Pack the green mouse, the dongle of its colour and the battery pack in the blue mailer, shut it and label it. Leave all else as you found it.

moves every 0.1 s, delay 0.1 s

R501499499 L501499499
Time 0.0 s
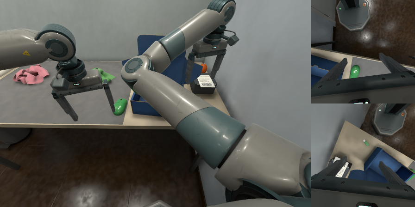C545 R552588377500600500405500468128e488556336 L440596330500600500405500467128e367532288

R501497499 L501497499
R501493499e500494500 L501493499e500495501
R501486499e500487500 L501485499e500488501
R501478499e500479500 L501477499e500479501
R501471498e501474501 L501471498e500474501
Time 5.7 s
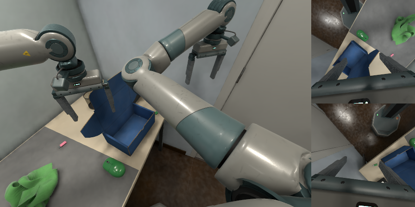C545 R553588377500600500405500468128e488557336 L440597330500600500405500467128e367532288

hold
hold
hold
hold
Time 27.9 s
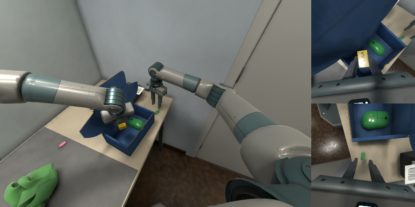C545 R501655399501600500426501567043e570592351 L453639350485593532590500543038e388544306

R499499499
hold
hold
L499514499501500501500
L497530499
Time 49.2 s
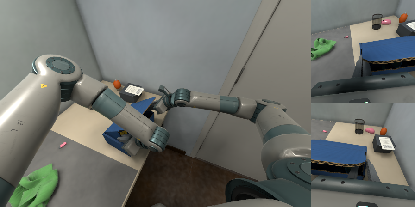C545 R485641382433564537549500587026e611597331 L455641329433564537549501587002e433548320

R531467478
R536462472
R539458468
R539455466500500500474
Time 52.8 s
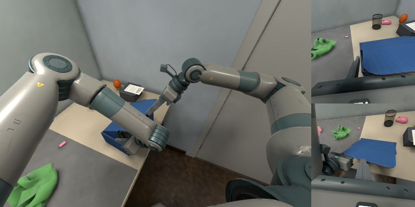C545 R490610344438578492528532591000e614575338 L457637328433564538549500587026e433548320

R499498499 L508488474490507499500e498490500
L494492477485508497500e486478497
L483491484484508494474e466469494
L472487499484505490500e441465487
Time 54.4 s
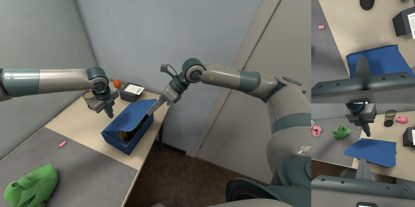C545 R490611344438578492528531591000e614575338 L439636363497599515553489584000e377549300

L500528542504496486500
L501532526503498491500
L503535511e506525503
L506529500
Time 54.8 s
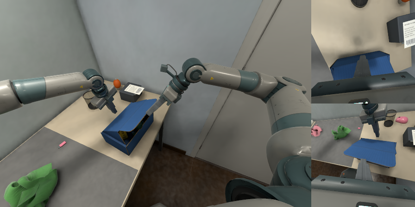C545 R490611344438578492528531591000e615575338 L438646375510598517548480585000e378560300

L508520495
L506509495
hold
L501501497
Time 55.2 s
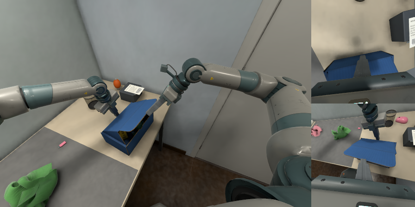C545 R490611344438578492528531591000e614575338 L440652374509598518548480585000e379562301

hold
hold
R500507498501500501500
R501514498502500502500
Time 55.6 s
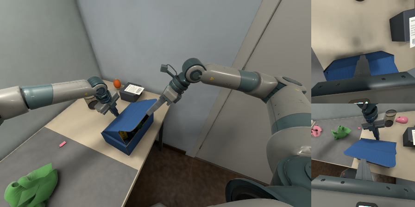C545 R490611344437578492527531591000e615575337 L440652374509598518548480585000e379562301

R502520497503500504500
R502521497504500506500
R500522498504500508500 L502499498
R499522499505500509500
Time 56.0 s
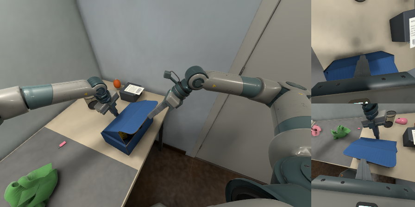C545 R492618343433574495525529592000e620579333 L439652374509598519548480585000e378562301

R497522500505500509500
R495522501506500510500
R494524502506500510500
R493527502506500511500
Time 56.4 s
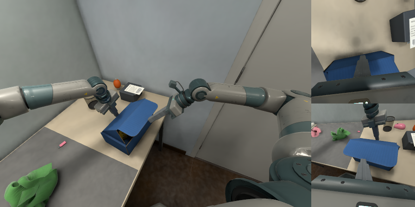C545 R491625344425566499522526594000e625584326 L440652374509598518548480585000e379562301

R491529503506500511500
R489529504506500510500
R485528507505501508500
R481527509504501506500
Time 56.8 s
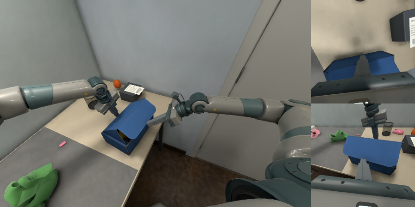C545 R488635346418556503519522596000e625591322 L440652374509598518548480585000e379562301

R478524510502500502500
R479520509500500499500
R490508503500500499500
R504496496500500501500 L500498499
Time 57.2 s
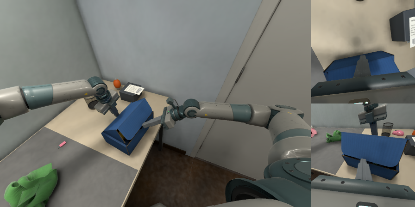C545 R482642349417555504519522596000e620598324 L440652374509598518548480585000e379562301

R514486491500500500500 L497494500
R517481489499500499500e515481497 L495487501
R516479489498500496500 L500475498
R513481490498500495500 L510465493
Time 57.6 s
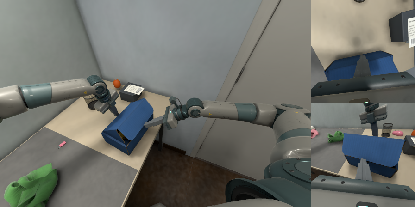C545 R487637346417556503519522596000e625592322 L440648375509598518548480585000e378560301

R508486493 L524460485
L532464480
L528479482
R499500499 L519494488
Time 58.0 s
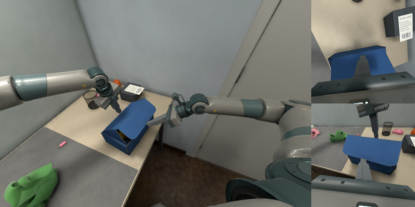C545 R489634345419558503520523595000e626589323 L450636369509598518548479585000e379553302

R495506501501500501500 L508503494
R489512504502500503500
R485516506502500504500
R483515507502500505500
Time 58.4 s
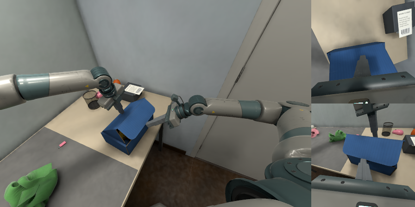C545 R487637346417556504519522596000e625593323 L451637368509598518548479585000e380553302

R482514508501500502500
R482513509500500499500
R481510509498500494500
R482508509496500491500
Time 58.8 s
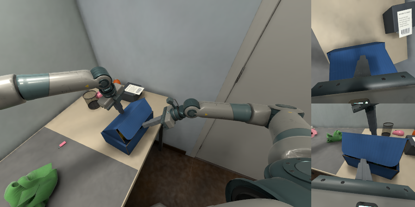C545 R481642349417556503519522596000e619597325 L451637368509598518548480585000e380553302

R483506508493501488500
R485505507492501486500
R489503504494501489500
R494501501497500493500
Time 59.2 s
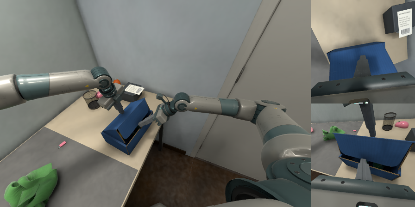C545 R476644352426568499523527593000e608598333 L451637368509598518548480585000e380553302

hold
hold
hold
hold
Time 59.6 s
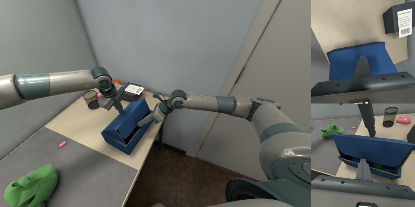C545 R476644352428569498524527593000e607597334 L451637368509598518548480585000e380553302

L501503497
L502506497
L504508496
R499498499 L504510496
L504512496
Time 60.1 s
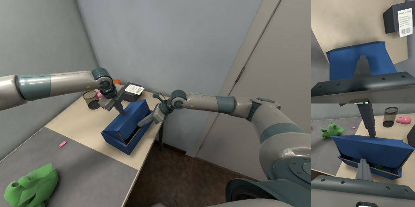C545 R476644352428569498524527593000e607598334 L452639368509598519548479585000e381554303

L504513496
L503513496
R500498500 L503514496e505507503
R506495497 L503515496
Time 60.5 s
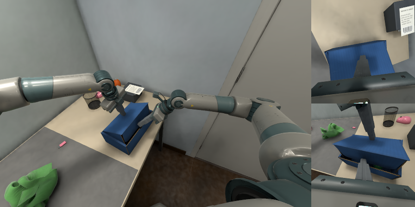C545 R476645352428570498524527593000e607598334 L453641367510598518548479585000e381556303

R514492495 L502516496
R520489493 L502518497
R523488492 L501518497
R524489492 L500516498
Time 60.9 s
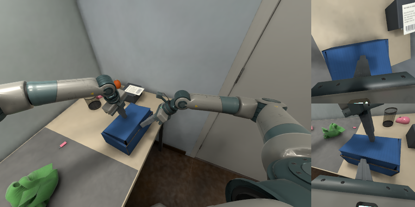C545 R482643350428569498524527593000e613595331 L454647366510598518548480585000e382559304

R522491491 L499511498
R515493493 L499508498
hold
hold
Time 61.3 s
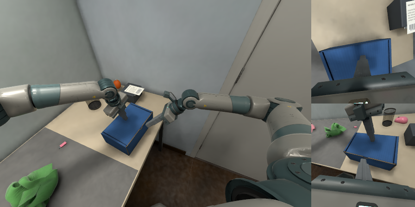C545 R488641348428569498524527593000e619592328 L454649366509598518548479585000e382561304

hold
R500499511507496502526 L499494498
R502498524513493503500 L498485497
R504497534518490504500 L494474494501500499500
R504496537520490504500 L489467491502499498500
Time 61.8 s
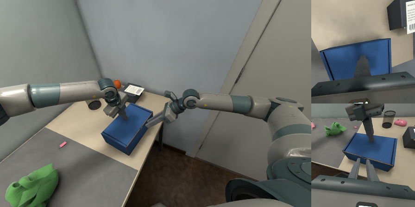C545 R489640353426568500518519596026e620591328 L454647366509598518548480585000e382559303

R502495537521490504500 L483466486503499498500
R501495537522490504500 L480467484
R499496537522490503500 L479469483503500499500
R499497538522491503500 L480471483502500498500
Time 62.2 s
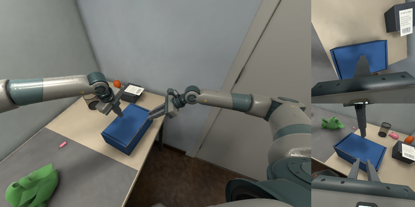C545 R489639367423563507505495600026e620591328 L449635362511597521547476585000e373553297

R498498538521491502500 L482476485502500498500e480486482
R498498538522491502500 L485480487
R496498537522491502500 L490487491501500500500
R496499537522491502500
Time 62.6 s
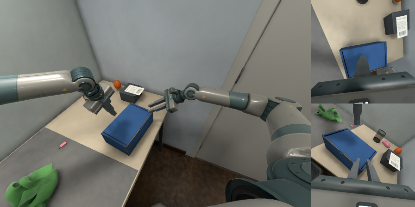C545 R489638380420558514494470595026e617593330 L443627357513596524547473584000e366548291

R495501537522492501500e486508507
R495502537523492501500
R494503537523493501500
R493503537523493501500
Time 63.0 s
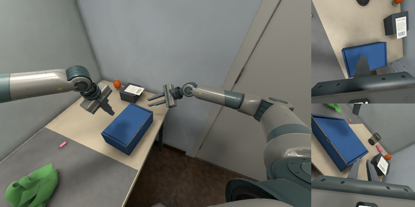C545 R488639393417552520486446583026e612596331 L442626357512596524547473584000e366547290

R492504536523493500500
R492504536523493500500
R492506535523494499500
R492507535523494499500
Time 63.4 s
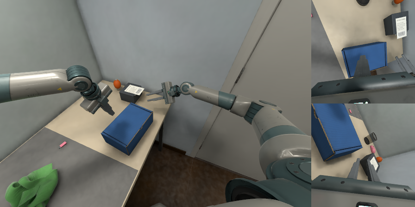C545 R485641406415546525479426564026e605602333 L442626357512596524547473584000e366547290

R492507535523495499500
R492508534523495499500
R492509534523495499500
R491509534524495499500
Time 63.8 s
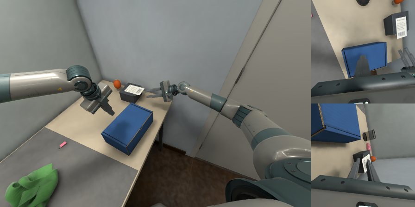C545 R483644419413539531475412541026e595610333 L442626357512596524547473584000e366547290

R491510533523496498500
R492509530521497498500
R495506520515498498500
hold
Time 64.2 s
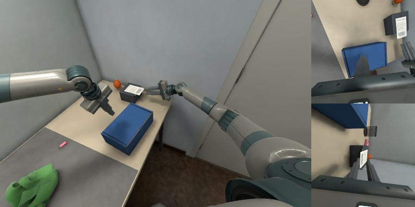C545 R480647430412532535472405515026e583617334 L442626357512596524547473584000e366547290

hold
R500499499
hold
hold
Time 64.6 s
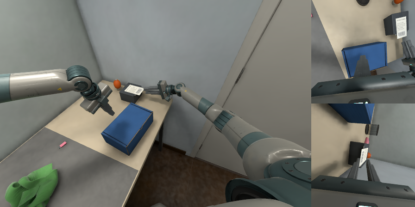C545 R480648432412531536471405511026e582617334 L442626357512596524547473584000e366547290

R491507501500501500500
R484514503499501500500
R478515505
R479510507500501500500
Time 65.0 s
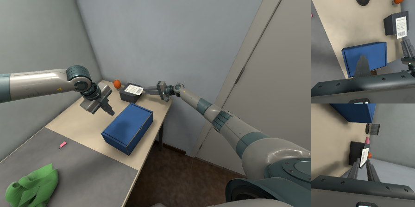C545 R476651433412531536471405512026e576619335 L442626357512596524547473584000e366547290

R479504507500501500500
R481501506
R487499504
hold
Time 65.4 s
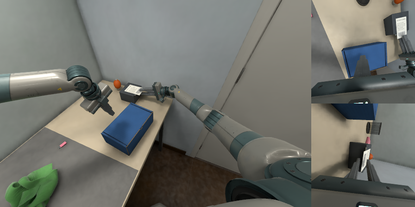C545 R469653436412531537472405512026e568618336 L442626357512596524547473584000e367547290

hold
hold
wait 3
R501498498
hold
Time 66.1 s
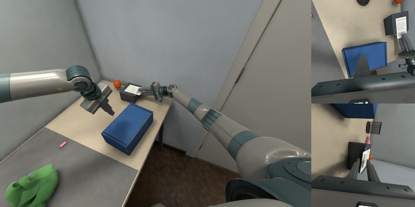C545 R469654436412531537472405512026e568618337 L442626357513596524547473584000e366547290

hold
hold
R500498498500500500474
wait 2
R500499499
hold
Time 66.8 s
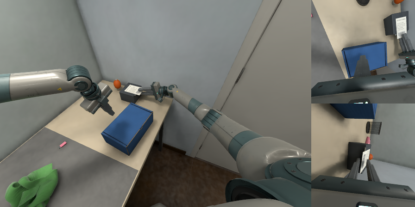C545 R469653436412531537472405513026e568618337 L442626357512596524547473584000e366547290

hold
hold
R501506498
hold
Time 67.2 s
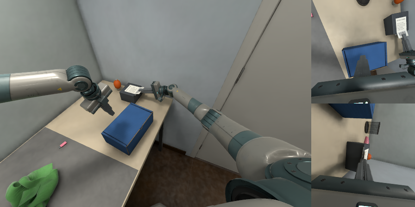C545 R469652437412529537473404511000e568619337 L442626357512596524547473584000e366548291

hold
hold
R501490498
R501474496
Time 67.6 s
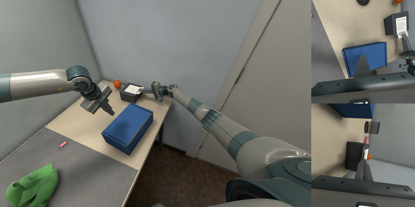C545 R469652437412529537473404511000e568618337 L442627357513596524547473584000e366548291

R501460487
R502458473
R504468455500501499500
R504479444500502500500
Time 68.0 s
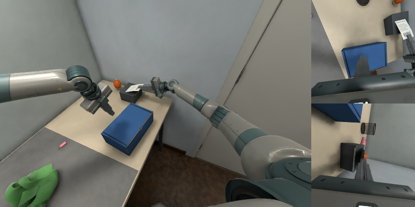C545 R469639429413531538471405512000e582613337 L443626356513596524547473584000e366547290

R504488440500502500500
R503491440499501500500
R501491439499501500500e529508479
R501490437499501500500e520527469
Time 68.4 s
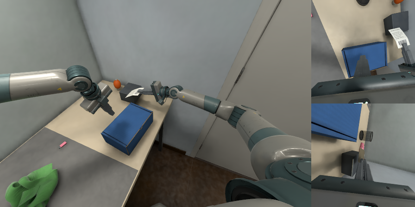C545 R470636410414532540471405513000e598609333 L442626357513596524547473584000e366548290

R501489436499502500500
R501487437500502500500
R498487437500502500500
R495488438500502500500
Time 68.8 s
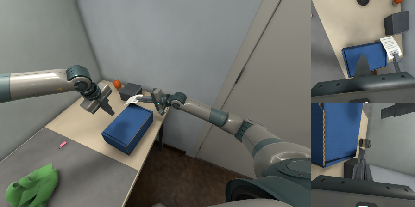C545 R471632388415533542471406515000e602622320 L442626357513596524547473584000e366548291

R492489438500502500500
R490490438500503500500
R490491442
R490492449500502500500
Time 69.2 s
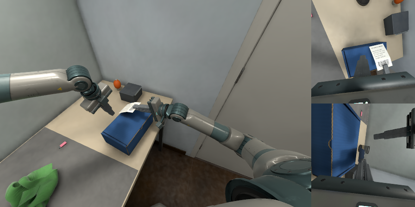C545 R468629365417533545471406516000e599634308 L442626357513596524547473584000e366548291

R493495464
hold
hold
hold
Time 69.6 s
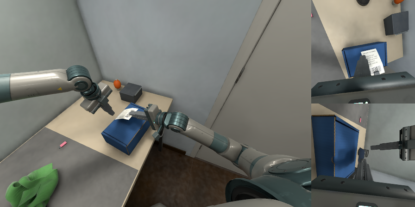C545 R466628358417533545471406516000e596638303 L442626357513596524547473584000e366548291

R500499499
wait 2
R499499498
R499500498
hold
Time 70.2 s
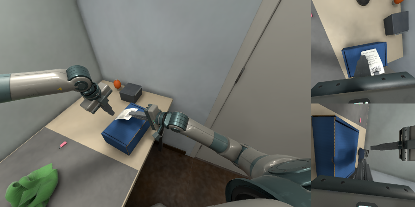C545 R466628358417533545471406516000e596638303 L442626357512596524547473584000e366548291

hold
hold
R501511498501500501500e498509484 L506505505
R502522497502500502500e498516471 L511511512500499499500
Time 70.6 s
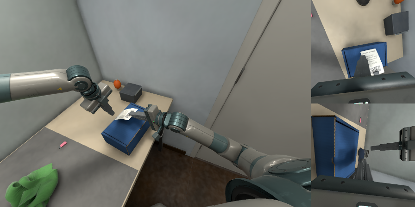C545 R466629358417533545471406516000e596639302 L443627357513596524547473584000e367548291

R504530497e497520463 L517518519
R506529497501501502500e498518465 L520521523
R506526496e497515469 L519520522
R506523496500501501512e497513472 L516519518
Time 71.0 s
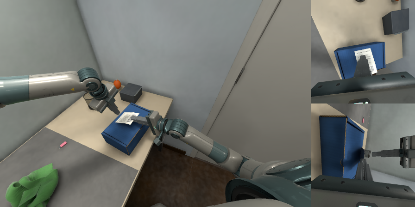C545 R467639357417530546473405515000e596645290 L449634365513596523546473585000e374553298

Re497508482 L510521510
R502503498 L506525504
L503527499
L501526498
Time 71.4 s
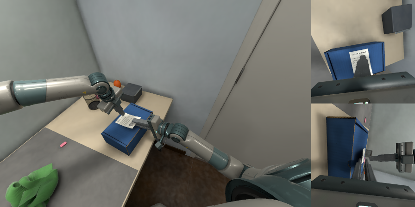C545 R468643357417530546474405515012e595648285 L452642368513596524546473585000e378558301

L500522498
L500519499
L500512499
hold
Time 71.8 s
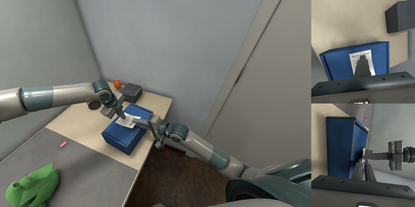C545 R468642357417530546474405515012e595648285 L452649368513596524546472584000e378563301

hold
R507499494
R515499491
R522498487
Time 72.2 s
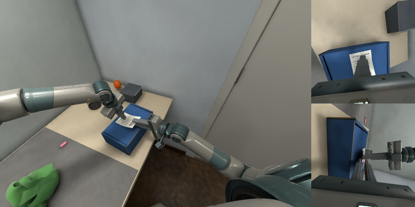C545 R470642356417530546474405515012e597647284 L452649368513596524546472584000e378563301

R524497486 L500502498
R525494485 L500494498
R525493485e524492485 L503486497
R518494489e516495488 L515483491
